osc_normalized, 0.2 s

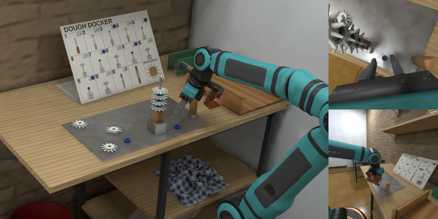R 392 40 902, 31 21 -93, 55 -83 0, 38. Camera -871 1191 1820, 67 -57 -48, -61 -79 8

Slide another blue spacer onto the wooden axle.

[-0.005, 0.003, -0.087, 0.009, -0.019, -0.038, 0.31]
